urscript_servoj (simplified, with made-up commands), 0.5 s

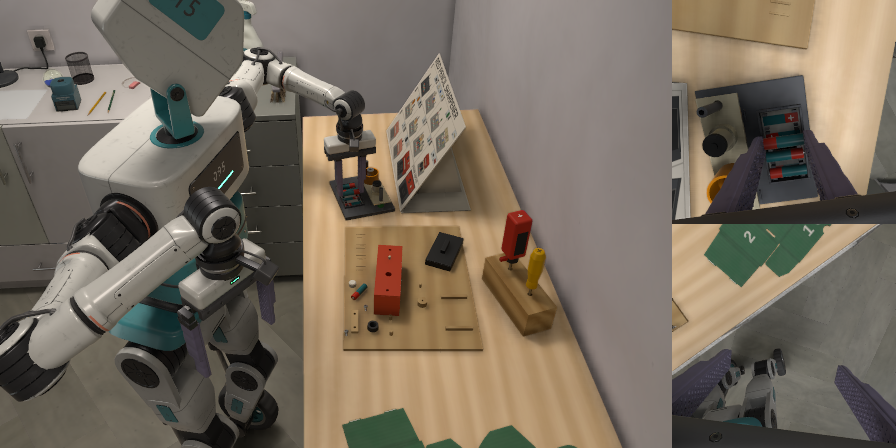R joints 125 69 -91 119 -63 111 -104, 330 -310 301, 0 0 -100, -36 -93 0, 128. L joints 111 109 -121 127 -102 86 -35, 261 455 45, 0 0 -100, -82 -57 0, 48. Torso joints 395. Base. Camera 722 -875 1094, -27 72 -64, 94 34 -3
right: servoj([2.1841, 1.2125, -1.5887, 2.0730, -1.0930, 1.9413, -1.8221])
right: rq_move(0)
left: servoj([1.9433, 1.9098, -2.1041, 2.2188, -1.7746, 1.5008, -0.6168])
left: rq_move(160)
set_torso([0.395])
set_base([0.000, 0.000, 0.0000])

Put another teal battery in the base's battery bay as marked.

right: servoj([2.1842, 1.2115, -1.5887, 2.0726, -1.0929, 1.9412, -1.8217])
left: servoj([1.9225, 1.8983, -2.1354, 2.2049, -1.7955, 1.4528, -0.6263])
left: rq_move(180)
set_base([0.000, 0.000, -0.0001])
